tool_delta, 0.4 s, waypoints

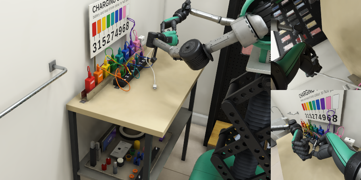R 198 598 1624, 0 63 -77, -99 -10 -7, 6, tips 15 32 125, 15 64 126, 7 43 74, -10 40 66, -22 39 60. L 199 616 1622, -2 25 97, -100 -5 -1, 2, tips 18 -34 106, 18 -58 108, 7 -44 67, -10 -41 60, -21 -40 54. Base. Camera 744, 2 50 87, 100 -4 0

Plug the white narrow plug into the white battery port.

R500499500499500500494t500505499i501492499m500500500r500500500l500500500 L500500500500500500498t499498500i501504498m500500500r500500500l500500500 B500500500
